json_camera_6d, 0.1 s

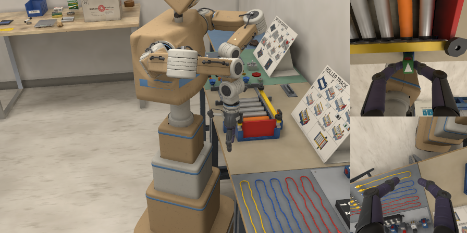R 209 103 1412, 6 86 50, 29 -50 82, 40, tips 0 -29 146, 0 28 146. L 249 -16 1780, 5 86 50, 6 50 -86, 15, tips 0 15 145, 0 -16 146. Base. Camera 995, -5 -86 -50
{"right": {"position": [0.209, 0.103, 1.412], "rotation": [-0.957, -0.096, 0.274, 0.285, -0.496, 0.820], "gripper": 0.040, "thumb": [0.000, -0.029, 0.146], "index": [0.000, 0.028, 0.146]}, "left": {"position": [0.249, -0.016, 1.780], "rotation": [0.997, -0.076, 0.029, 0.063, 0.499, -0.864], "gripper": 0.015, "thumb": [0.000, 0.015, 0.145], "index": [0.000, -0.016, 0.146]}, "base": [0.000, 0.000, 0.000]}

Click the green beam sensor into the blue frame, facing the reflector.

{"right": {"position": [0.209, 0.103, 1.412], "rotation": [-0.957, -0.096, 0.275, 0.285, -0.495, 0.821], "gripper": 0.041, "thumb": [0.000, -0.028, 0.146], "index": [0.000, 0.028, 0.146]}, "left": {"position": [0.249, -0.008, 1.783], "rotation": [0.997, -0.076, 0.029, 0.063, 0.500, -0.864], "gripper": 0.000, "thumb": [0.000, -0.010, 0.133], "index": [0.000, 0.020, 0.125]}, "base": [0.000, 0.000, 0.000]}
